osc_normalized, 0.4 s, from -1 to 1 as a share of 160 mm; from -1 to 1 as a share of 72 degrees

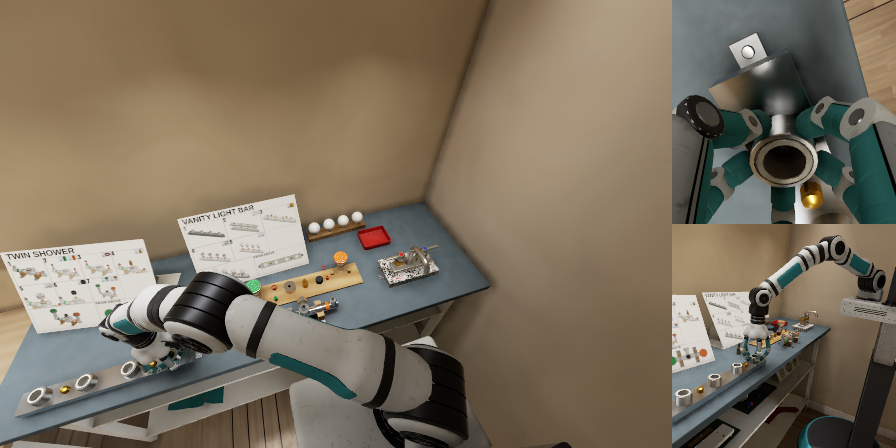R 417 575 51, 0 1 -100, -21 98 1, 39, tips 0 -28 146, 26 -9 146, 16 22 146, -17 22 146, -26 -9 145. Base. Camera 18 166 910, 66 -21 -72, -30 -95 0

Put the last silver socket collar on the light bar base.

[-0.005, -0.003, 0.007, 0.000, 0.000, 0.000, 0.47, 0.006, -0.083, 0.031, 0.090, -0.025, 0.037, 0.047, 0.074, 0.036, -0.048, 0.078, 0.039, -0.098, -0.020, 0.043, 0.000, 0.000, 0.000]
